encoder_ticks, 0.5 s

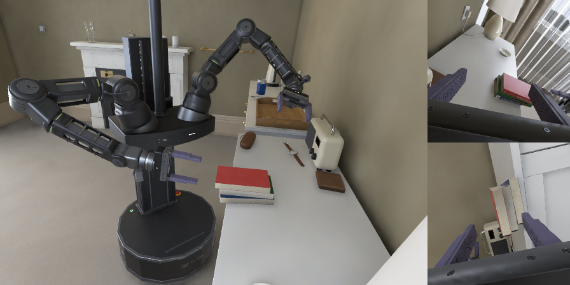R joints -95 -61 -132 139 85 27 71, 456 -94 73, 66 74 -13, -8 -10 -99, 80. L joints 75 17 33 109 56 66 67, 509 332 224, 62 -72 -29, -67 -69 28, 110. Torso joints 528. Camera 1059 -477 526, -72 54 -43, 58 81 4
968,1351,548,3630,3015,2350,2859,80,2902,2236,2428,3292,2688,2798,2805,110,528

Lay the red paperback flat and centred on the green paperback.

985,1439,582,3671,3052,2329,2888,80,2902,2236,2428,3292,2688,2797,2805,110,528
